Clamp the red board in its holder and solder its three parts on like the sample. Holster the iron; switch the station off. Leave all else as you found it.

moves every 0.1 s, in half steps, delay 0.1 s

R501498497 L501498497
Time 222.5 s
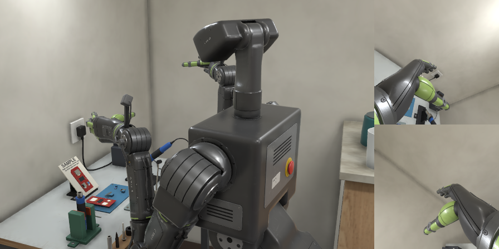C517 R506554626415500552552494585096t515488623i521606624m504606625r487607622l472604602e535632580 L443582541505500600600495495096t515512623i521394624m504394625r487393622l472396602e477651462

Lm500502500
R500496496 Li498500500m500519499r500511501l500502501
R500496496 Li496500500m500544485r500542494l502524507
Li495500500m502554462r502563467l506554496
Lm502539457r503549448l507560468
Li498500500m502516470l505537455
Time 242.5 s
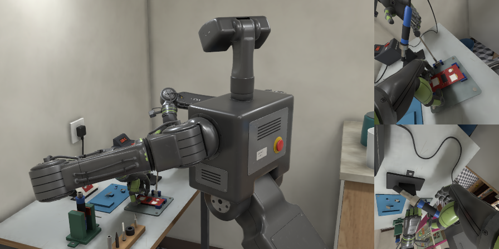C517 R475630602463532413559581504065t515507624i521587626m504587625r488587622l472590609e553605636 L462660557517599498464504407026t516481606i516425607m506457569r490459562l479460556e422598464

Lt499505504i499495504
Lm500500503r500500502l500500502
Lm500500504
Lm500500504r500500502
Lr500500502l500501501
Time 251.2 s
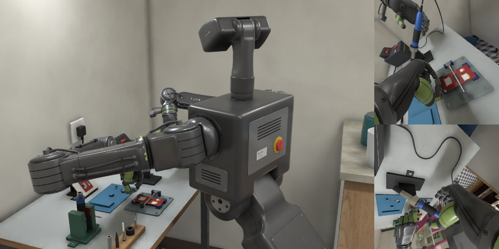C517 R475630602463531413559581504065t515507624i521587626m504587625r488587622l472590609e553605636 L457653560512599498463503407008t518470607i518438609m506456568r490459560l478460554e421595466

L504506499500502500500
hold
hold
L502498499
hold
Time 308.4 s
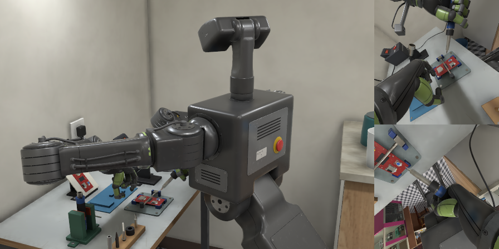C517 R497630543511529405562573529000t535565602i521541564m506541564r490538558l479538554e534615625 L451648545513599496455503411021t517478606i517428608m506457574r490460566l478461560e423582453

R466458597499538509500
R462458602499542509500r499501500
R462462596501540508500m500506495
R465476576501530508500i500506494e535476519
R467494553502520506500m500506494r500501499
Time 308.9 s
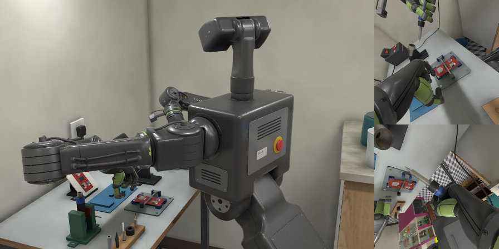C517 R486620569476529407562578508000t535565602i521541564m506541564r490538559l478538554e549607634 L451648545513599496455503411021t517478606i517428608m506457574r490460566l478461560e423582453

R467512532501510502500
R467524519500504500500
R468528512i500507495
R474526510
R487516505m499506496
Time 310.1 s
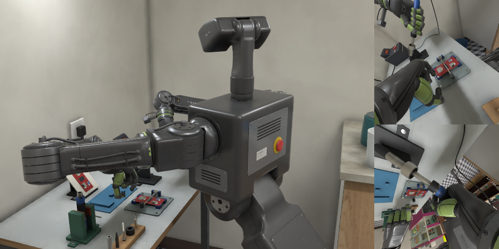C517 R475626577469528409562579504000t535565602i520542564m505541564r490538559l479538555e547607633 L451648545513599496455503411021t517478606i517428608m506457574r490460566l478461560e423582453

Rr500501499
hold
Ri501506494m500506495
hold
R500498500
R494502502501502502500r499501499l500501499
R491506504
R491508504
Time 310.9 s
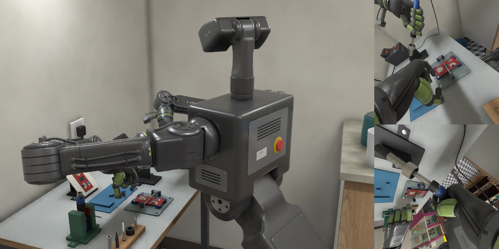C517 R475626577469528409561579504000t535565602i521541564m505540564r490538559l479538555e547607633 L451648545513599496455503411021t517478606i517428608m506457574r490460566l478461560e423582453

R493508503
R497504503
Rr500501500
R502498499
Ri500507494
hold
Rr501501499
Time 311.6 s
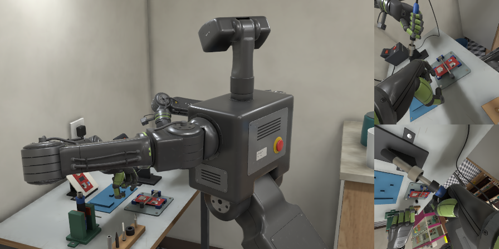C517 R472628578468528409561579503000t535565602i520541564m505540564r490538559l478538554e545608633 L451648545513599496455503411021t517478606i517428608m506457574r490460566l478461560e423582453

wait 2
R493508503
R483516506
R479520508
R483518506503502501500r500500499
R487514505
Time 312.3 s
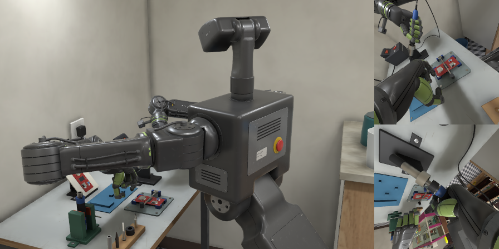C517 R469632579468528409561579503000t535565602i520541564m505540564r490538559l479538554e543609631 L451648545513599496455503411021t517478606i517428608m506457574r490460566l478461560e423582453

R491508504
R496504501500500500500
R501500502l501501500
hold
Rr499501500
Ri500507495
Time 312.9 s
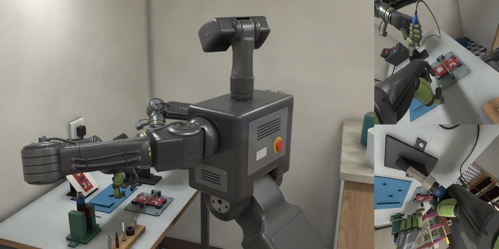C517 R467634580468529410561579503000t535565602i520541564m505540564r490537558l479538555e541610630 L451648545513599496455503411021t517478606i517428608m506457574r490460566l478461560e423582453

hold
hold
R494504502l501500499
R491510504r500501499
R493508503
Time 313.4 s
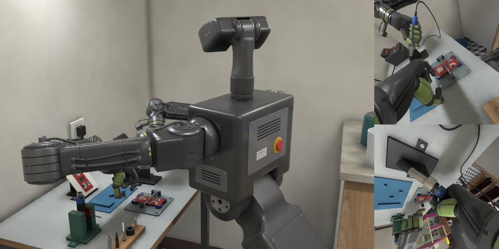C517 R466635581468529410561579503000t535565602i520542564m505540564r490538559l479538555e541610630 L451648545513599496455503411021t517478606i517428608m506457574r490460566l478461560e423582453

Ri501506494
hold
Rr500501499
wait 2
Rt499498502i500498504m500500501r501500500l499500500
Rt499486512i499494524m500498510r500498504l500500501
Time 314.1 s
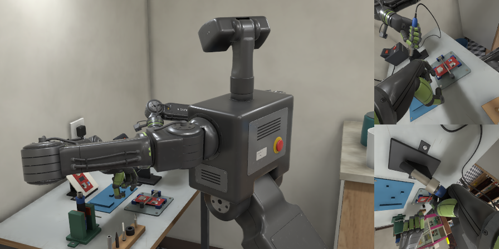C517 R465636581468529410561579503000t535565602i521541564m505540564r490538559l479538555e540610630 L451648545513599496455503411021t517478606i517428608m506457574r490460566l478461560e423582453

Rt494463522i500513552m499511540r500499528l502495511
Rt486441520i502550557m499542556r497527557l499506540
Rt484443509i503564536m498564545r497561556l495540551
Rt486459498i500550506m499554519r498569530l491569532
Ri499523496m500527502r500544504l496553508
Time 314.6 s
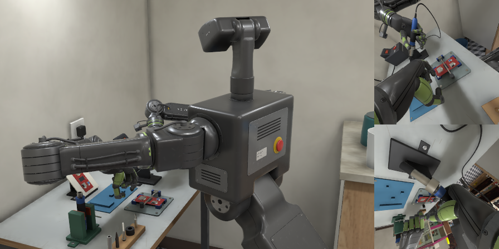C517 R465636581468529410561579503058t523507628i522583628m504577623r488562618l477545598e540610630 L451648545513599496455503411021t517478606i517428608m506457574r490460566l478461560e423582453

Rm500510499r500517497l499526495
Rl501508496
Rt499503501i500497501m500498500r500499500l499504498 Lt500501500i500499500
R507492512r500497500 L499484496502498499500t500503500i500497500
R514484531t500504501i500497501m500499500r500499500l499500500 L492464490504498499500t500501500i500499500
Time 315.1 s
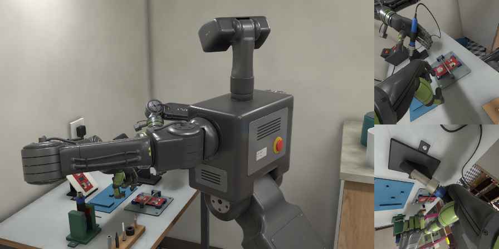C517 R465636581468529410561579503096t515489623i521605624m504605625r487606622l473599605e540610630 L451648545513599496455503411021t517478606i517428608m506457574r490460566l478461560e423582453

R523474553t500506501i500493501m500496500r500495500l500497501 L486448486507498497500t499505501i499495500
R528468573t500506500i500493500m500494500r500494500l500496502 L483440485509496496500i500499500
R530464583t500511500i500489500m500489500r500488500l500495502 L482436486509496496500t499508505i499493505
R530464583500502500500t500510500i500491500m500488500r500488500l500495502e525460520 L482434486509496496500t499503503i499496504
R515468578500518496500t500505500i500496500m500489500r500490500e527456520 L483440485507498497500t499505507i499493507
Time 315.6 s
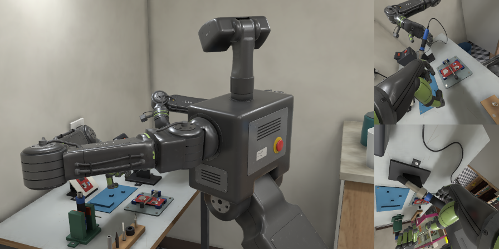C517 R470629596468529410561579503081t515499625i521593626m504596625r488596622l473594608e545605634 L447635542515599504458510410030t516485608i516422610m506457574r490460566l478461560e427581444

R492474567500538489500t500504500i500496500m500495500r500495500l500496501 L487450488507498497500t500503504
R475480557499552487500t500503500i500497500m500496500r500497500l500497500 L491468493
R468486551501556487500t500503500i500496500m500497500r500497500l500497500 L497486497t500502501
R467486547501558485500t500503500i500497500
R466486545501560485500t500504500i500499500r500497500l500498500
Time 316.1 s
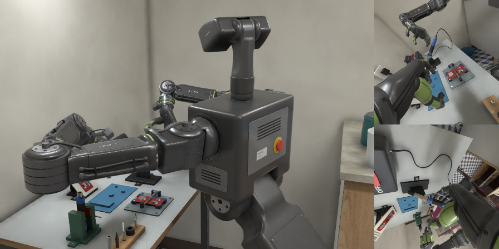C517 R466623615441533426565573481063t515507625i521585626m504585626r488586622l473587609e551598637 L443624539517598509460516410039t515490615i515415617m506457574r490460566l478461560e430580439

R463484544501560485500t500514499i500493499m500496499
R463484544501560485500t500506500i500497500m500497500r500498500l500498500
R463484542501558487500t501514498i500491499m500494499
R461486543501558487500t500496500i500501500m500499500r500498500l500498500
R461486543501558485500i500501500l500499500
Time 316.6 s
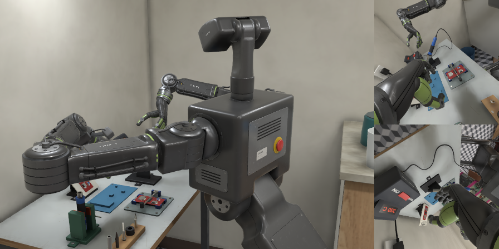C517 R455620629416544468554565447046t516519624i521579625m504580625r488582622l473584609e551594638 L443624539517598509460515410040t515491615i515415617m506457574r490460566l478461560e429580439

R461486543501560485500t499494501i500502501m500500501r500497500l500498500
R463492538501554487500t500498500r500499500l500499500
R469502531500544489500
R481518522500530494500
R494532511501516497500
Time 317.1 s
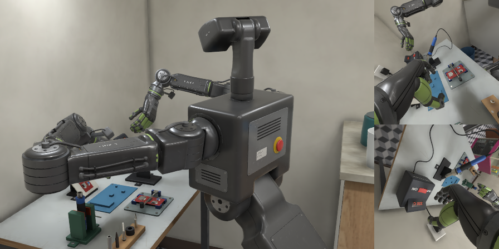C517 R444619641417555511529559425050t515514624i521579626m504579626r488580622l473582609e545589637 L443624539517598509460515410040t515491615i515415617m506457574r490460566l478461560e429580439

R501530504i500500499
R503512501
R502500499
hold
hold
hold
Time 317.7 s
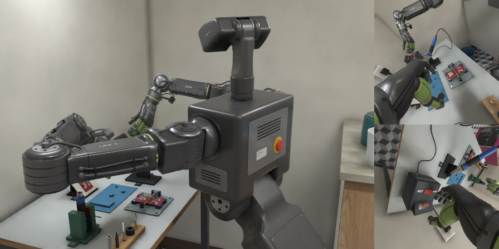C517 R443624643419556517525559423050t515514624i521579625m504579626r488580622l473582609e545590636 L443624539517598509460515410040t515491615i515415617m506457574r490460566l478461560e430580439

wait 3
R502514499499500498500
R499530498
R499534498499500498500
R500530500
R502526499
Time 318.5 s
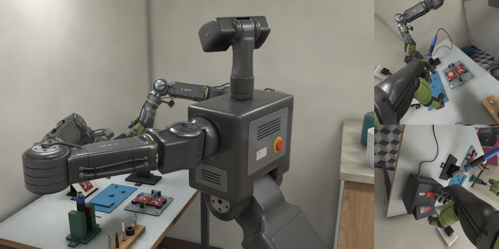C517 R442629643420557517526559423050t515514624i521579625m504579626r488580622l473582609e544593636 L443624539517598509460515410040t515491615i515415617m506457574r490460566l478461560e429580439

R502522499
R503518501i501505501
R501516502501500497500i502508501
Ri502511502
R501510504i503513502
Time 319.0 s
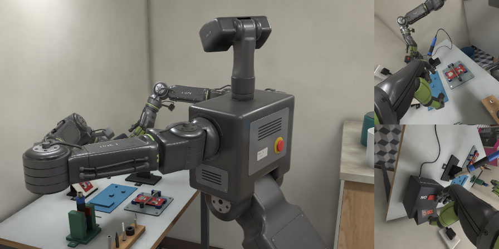C517 R442632643419557516526558423046t515514624i519572624m504579626r488580622l473582609e544594635 L444624539517598509460515410040t515491615i515415617m506457574r490460566l478461560e429580439

R501494504i503514502
R501474502i504515501
R502460499i503513500
R503456497
R504470499i499496500
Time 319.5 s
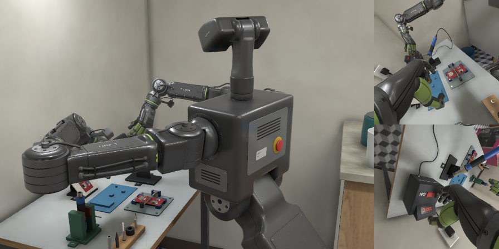C517 R442628643420558516526558423054t515514624i523586626m504579626r488580622l473582609e543592636 L443624540518598509460515410040t515491615i515415617m506457574r490460566l478461560e429580439

Ri498492500
hold
hold
hold
hold
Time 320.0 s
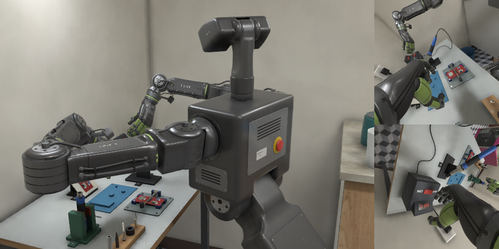C517 R442624643420558517526558423051t515514624i521580626m504579626r488580622l473582609e543590636 L443624539517598509460515410040t515491615i515415617m506457574r490460566l478461560e429580439

hold
R502516499
R502534499
R502536499
R502528499
R502526499
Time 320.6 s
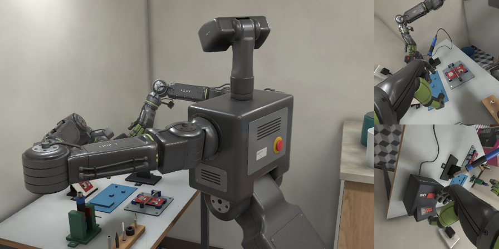C517 R442631643420558517526558423050t515514624i521579625m504579626r488580622l473582609e543593636 L443624539517598509460515410040t515491615i515415617m506457574r490460566l478461560e429580439

R503528501
R501526504i501506501
Ri502510501
Ri502511501
R502512506i503513501 L501498502
R502492506i503514501
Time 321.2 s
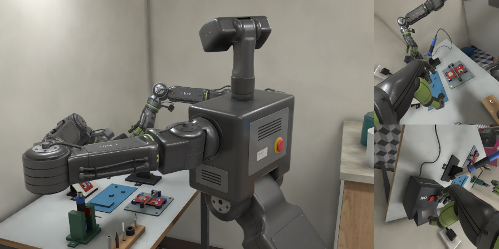C517 R442633642419557516526558423046t515514624i519572624m504579626r488580622l473582609e543595635 L444624539517598509460516410040t515491615i515415617m506457574r490460566l478461560e429580439

R501472504i503515501
R503458501i504513501
R504452499i502504500
R504466499i499495500
Ri498492500
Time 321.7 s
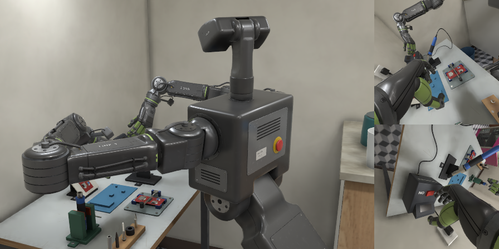C517 R442626643420558516526558423054t515514624i523588626m504579626r488580622l473582609e543591636 L443624539517598509460515410040t515491615i515415617m506457574r490460566l478461560e429580439

hold
hold
hold
hold
hold
R520486497t500499500i500501500m500502500r500501500l500502500
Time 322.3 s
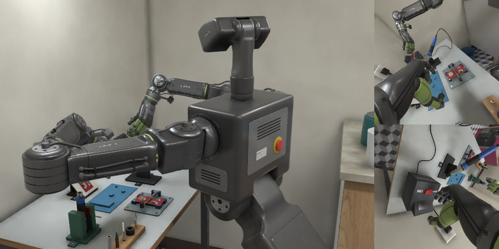C517 R442625643420558517526558423051t515514624i521580626m504579626r488580622l473582609e543590636 L443624539517598509460515410040t515491615i515415617m506457574r490460566l478461560e430580439

R540474493t500496500i500503500m500504500r500504500l500504500
R557462493e556482517
R565456492t500495500i500504500m500505500r500505500l500504500
R567454491i500503500r500503500
R564458488t500497500i500504500m500504500r500503500l500501500
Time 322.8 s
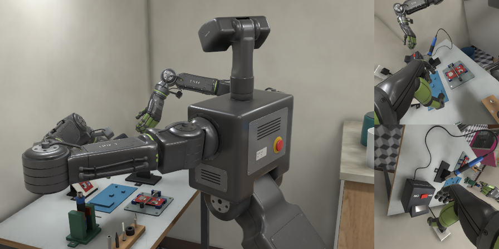C517 R453617642420557517526559423058t515510624i521583626m504583626r488584622l473586609e554587639 L443624539517598509460515410040t515491615i515415617m506457574r490460566l478461560e430580439

R552464491t500498500l500502500
R538472494
R520484497
R508494499
hold
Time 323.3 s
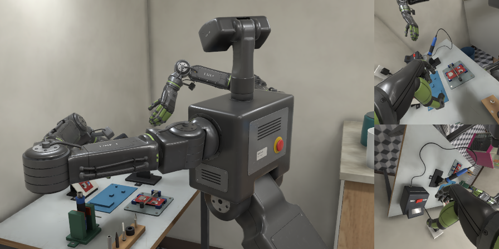C517 R465609640420557517526559423065t515507624i521587626m504587626r488587622l472590609e565584641 L443624539517598509460515410040t515491615i515415617m506457574r490460566l478461560e430580439

hold
hold
hold
hold
hold
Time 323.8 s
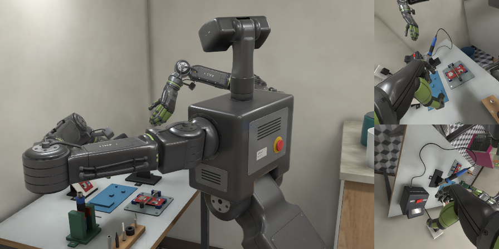C517 R465610640420558517526558423065t515507624i521587626m504587626r488587622l472590609e565584641 L443624539517598509460515410040t515491615i515415617m506457574r490460566l478461560e429580439

hold
hold
hold
hold
hold
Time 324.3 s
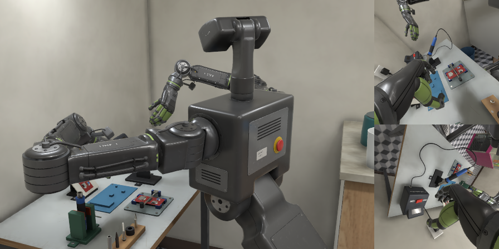C517 R465610640420558517526558423065t515507624i521587626m504587626r488587622l472590609e565584641 L443624539517598509460515410040t515491615i515415617m506457574r490460566l478461560e430580439

done
